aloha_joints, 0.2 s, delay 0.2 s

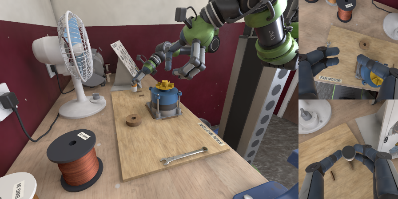R joints -11 -9 104 17 -40 103, 573 -163 72, 64 -31 -71, -44 -90 0, 23, tips 0 -20 145, 12 20 146, -12 20 147. L joints 15 1 123 49 -92 87, 554 234 219, 57 -2 -82, 11 -99 10, 34, tips 0 26 129, 12 -25 131, -12 -25 130. Torso joints 749. Base. Camera 721 562 322, -27 -86 -44, -95 32 -3
[0.253, 0.009, 2.153, 0.859, -1.607, 1.521, 0.27, 0.000, 0.026, 0.129, 0.012, -0.025, 0.131, -0.012, -0.025, 0.130, -0.196, -0.153, 1.823, 0.292, -0.704, 1.794, 0.18, 0.000, -0.020, 0.145, 0.012, 0.020, 0.146, -0.012, 0.020, 0.147, 0.749, 0.000, 0.000, 0.000]

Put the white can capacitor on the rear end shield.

[0.253, 0.010, 2.153, 0.859, -1.607, 1.521, 0.27, 0.000, 0.026, 0.129, 0.012, -0.025, 0.131, -0.012, -0.025, 0.130, -0.131, -0.189, 1.906, 0.645, -0.915, 1.357, 0.07, 0.000, -0.010, 0.142, 0.012, 0.013, 0.144, -0.012, 0.011, 0.144, 0.749, 0.000, 0.000, 0.000]
